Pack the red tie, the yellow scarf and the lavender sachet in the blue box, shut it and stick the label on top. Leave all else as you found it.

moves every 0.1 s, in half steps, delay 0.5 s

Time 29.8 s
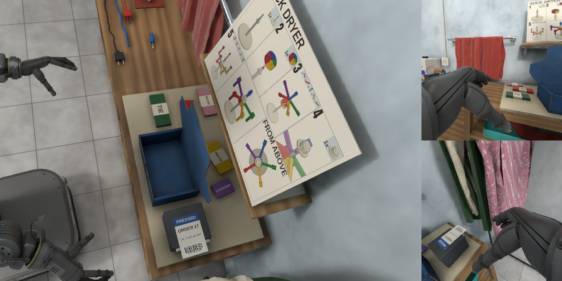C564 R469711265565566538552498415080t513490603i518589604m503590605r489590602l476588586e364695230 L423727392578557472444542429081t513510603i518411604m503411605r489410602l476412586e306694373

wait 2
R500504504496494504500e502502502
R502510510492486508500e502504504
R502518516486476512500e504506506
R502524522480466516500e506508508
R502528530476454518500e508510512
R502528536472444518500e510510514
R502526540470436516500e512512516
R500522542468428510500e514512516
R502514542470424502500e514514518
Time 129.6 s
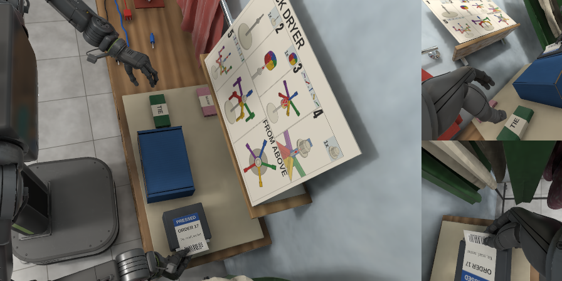C564 R523740270562544565521571432000t513532605i520544606m505543605r492534555l483533550e418710238 L484725396542582461419553525054t513494604i520427605m505427605r492466555l482467550e388677456

R488476502489480479500r500500498l500500498
R488478504489478477500i499495498r500500498l500500498
R489476506489478477500
R489476508489476479500i499496498r500500498l500501498
R487476508489476481500e487466467
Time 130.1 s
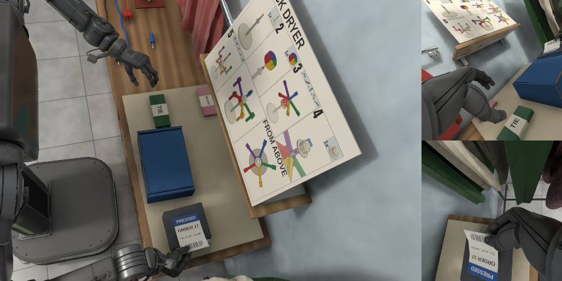C564 R522733271562542567528567431000t513534604i520544605m505543604r492534552l483533547e417710237 L484725396542582461419553525054t513494604i520427605m505427605r492466555l482467550e388677456

R488474512491474483500e491462463
R484470518491468483500r500501498l500501499
R483468525491464483500
R482468531492460487500
R483466537495458491500
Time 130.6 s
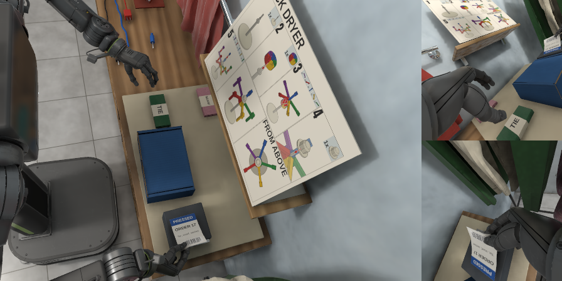C564 R520729273556539573549556433000t513534604i520544605m505543605r492534549l482534544e412704232 L484725396542582461419553525054t513494604i520427605m505427605r492466555l482467550e388677456

R484468543495456495500m499495497r499501499
R483470549495456497500
R482474557496456499500e568426454
R483476563496456501500e579426460
R484478571496456501500e589432471
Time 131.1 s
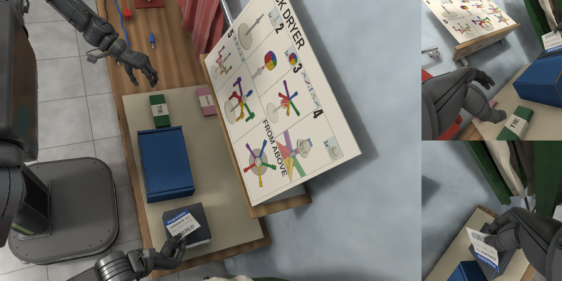C564 R516722279539539584571545446000t513535604i520544605m506543605r492535547l482535543e414693222 L484725396542582461419553525054t513494604i520427605m505427605r492466555l482467550e388677456

R485482577494456501500e596440482
R483486581494456499500
R483490581492458499500
R484494585490458499500
R485494591488458502500
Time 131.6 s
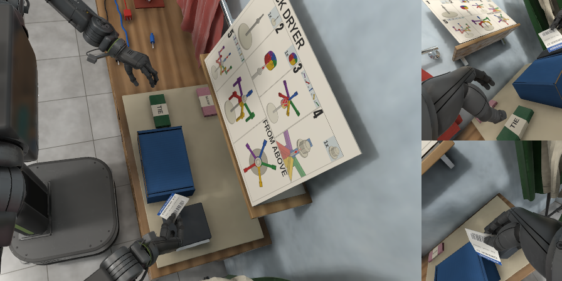C564 R511716293509542590586543472000t513534604i520544605m505543604r491535547l482535543e429677212 L484725396542582461419553525054t513494604i520427605m505427605r492466555l482467550e388677456

R484496597488458504500
R484498601487458506500
R486500601485460510500
R489500593486462512500
R491498562489474510500
